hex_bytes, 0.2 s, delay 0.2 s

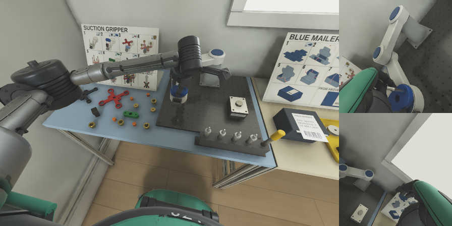R 289 -17 289, 1 100 0, 19 0 98, 96, tips 15 -12 123, 21 106 124, 4 106 125, -13 107 122, -28 104 102. L 29 341 380, -25 97 5, -20 0 -98, 26, tips 15 -18 124, 15 -73 125, 6 -45 63, -10 -43 56, -22 -42 51. Base. Head 11 45. Camera 481, -2 80 60, 100 3 0

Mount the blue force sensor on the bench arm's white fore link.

8008008008008008000008008008008008008008008008008008008008008008007C6806753800800800AEB7FF8168027FD7E5804800800800800800800800800800800800800800800
